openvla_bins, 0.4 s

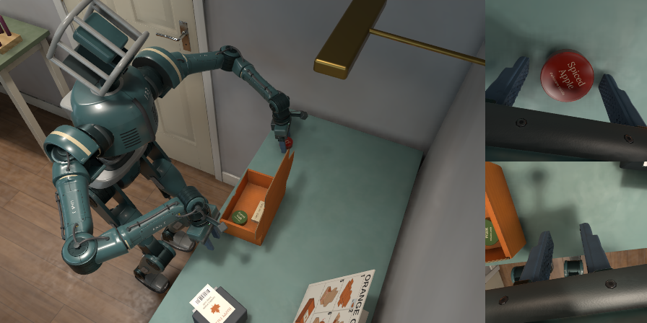R -91 244 1259, 23 67 71, -39 73 -56, 32. L 176 -80 1666, 19 65 73, -23 76 -61, 83. Base. Camera 2061, -3 -63 -78

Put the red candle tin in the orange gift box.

128 128 128 128 128 128 75 128 129 128 128 127 127 178 128 128 128
